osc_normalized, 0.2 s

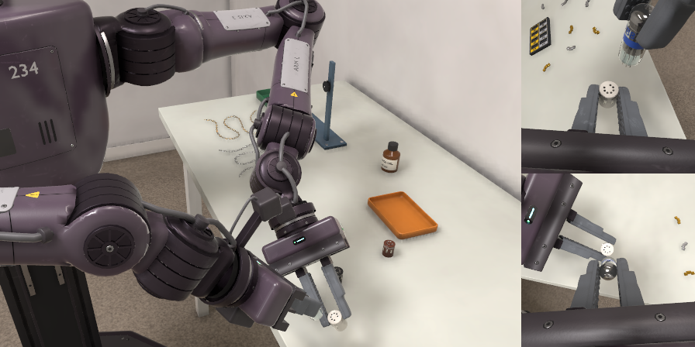R 497 235 133, 5 74 -67, 99 5 13, 18. L 492 296 72, 78 -6 -62, -43 -77 -47, 19. Camera 836 -56 594, -71 47 -53, 55 83 1

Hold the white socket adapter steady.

[0.024, -0.008, 0.003, 0.002, 0.029, -0.040, 1.00, 0.038, -0.090, 0.000, 0.059, 0.010, -0.095, 1.00]
